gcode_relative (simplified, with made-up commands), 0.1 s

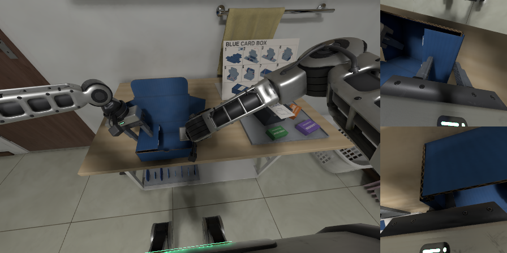R 456 -52 25, 54 1 -84, -1 100 0, 9. L 433 142 78, 0 -32 -95, -1 95 -32, 51. Base. Head -6 49. Camera 117 -8 473, 66 -6 -75, -10 -100 0

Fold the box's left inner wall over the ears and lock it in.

T1 G91 G1 X0.0 Y0.0 Z0.0 A0.0 B0.0 C0.0 S0.0
T2 G91 G1 X0.0 Y-0.7 Z-3.9 A5.4 B-0.5 C-0.1 S49.8
